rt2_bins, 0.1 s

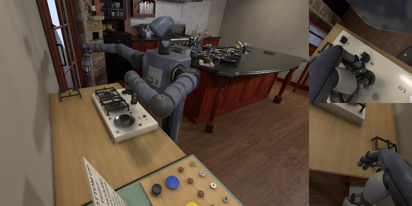R 254 -711 128, -8 -12 -99, 55 83 -15, 62, tips 15 8 125, 24 86 125, 6 85 125, -10 40 66, -21 39 59. L 242 -54 136, -1 0 -100, 56 83 0, 7, tips 16 -34 124, 24 -56 126, 6 -57 125, -11 -43 56, -22 -42 50. Base. Camera 782 693 645, -61 -62 -50, -74 68 5

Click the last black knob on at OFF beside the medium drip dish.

0 128 128 128 128 128 128 89 128 128 128 128 128 128 128 128 128 128 128 128 128 128 128 128 128 128 128 128 128 255 128 128 128 128 128 128 128 128 128 128 128 128 128 128 128 127 128 140
